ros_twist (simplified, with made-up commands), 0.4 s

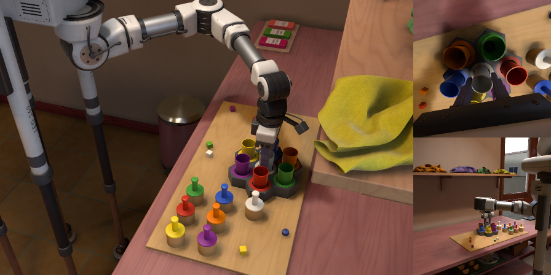R 753 -9 79, 0 0 -100, 0 -100 0, 40. Base. Camera 895 -938 888, -25 74 -62, 95 32 0

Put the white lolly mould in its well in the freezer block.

twist: {linear: {x: 0.000, y: 0.000, z: -0.009}, angular: {x: 0.00, y: 0.00, z: 0.00}}
gripper: {position: 0.054}
cmd_vel: {linear: {x: 0.000, y: 0.000}, angular: {z: 0.000}}
